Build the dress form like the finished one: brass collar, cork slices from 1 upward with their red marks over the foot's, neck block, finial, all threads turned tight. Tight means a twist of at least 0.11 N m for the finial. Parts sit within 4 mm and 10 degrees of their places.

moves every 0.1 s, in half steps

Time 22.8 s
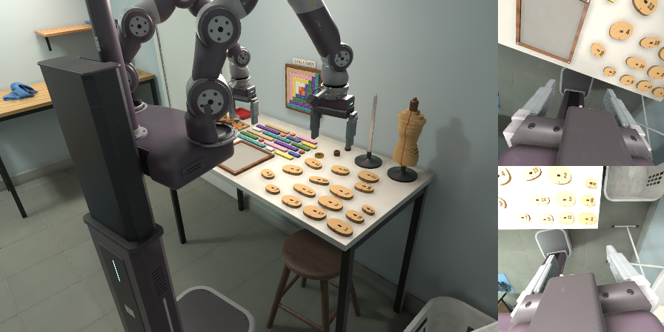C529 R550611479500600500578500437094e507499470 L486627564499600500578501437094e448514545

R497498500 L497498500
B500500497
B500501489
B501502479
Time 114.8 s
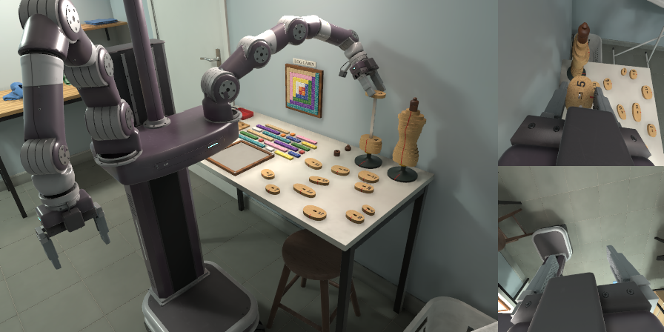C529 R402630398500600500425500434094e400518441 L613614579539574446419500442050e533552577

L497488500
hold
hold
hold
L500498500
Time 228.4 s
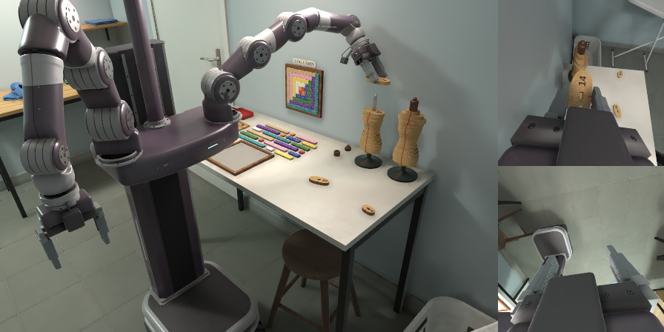C529 R402630398500600500425500434094e400518441 L614602579539575446419500442043e532549577

hold
hold
hold
L496496498
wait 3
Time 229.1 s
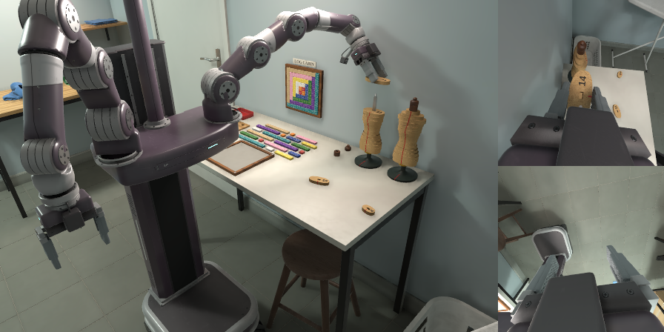C529 R402630398500600500425500434094e400518441 L614601579539574446419500442043e532548576

L497504500
L496510501
L496512501
L498510501
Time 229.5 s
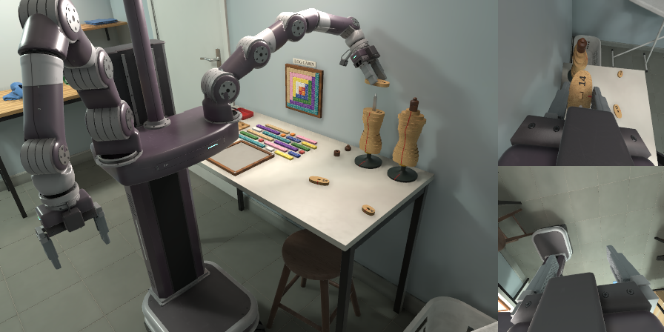C529 R402630398500600500425500434094e400518441 L613604579539574446419500442043e532549577

L498510501
L497512500
L497512500
L497512500
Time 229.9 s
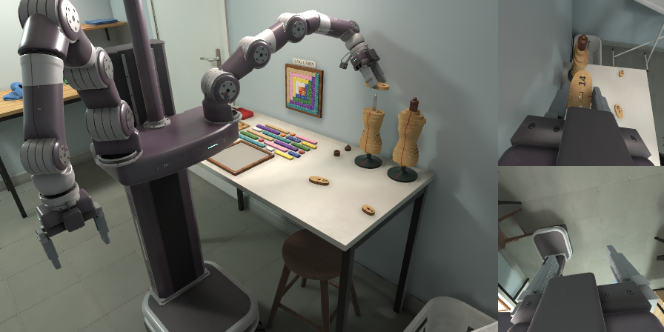C529 R402630398500600500425500434094e400518441 L613607579539574446419500442043e532550577

L497512500
L497512500
L497512500
L497512500
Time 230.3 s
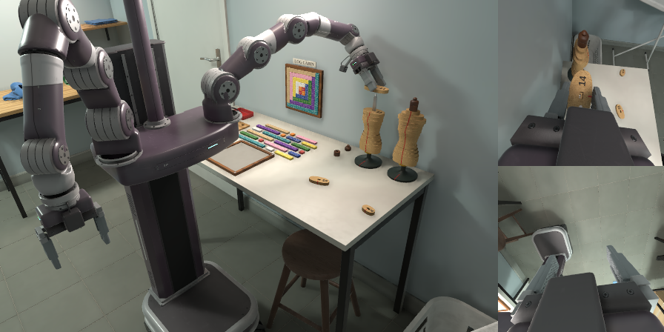C529 R402630398500600500425500434094e400518441 L613610579539574446419500442043e532551577

L497510500
L497510500
L499512498
L499512498
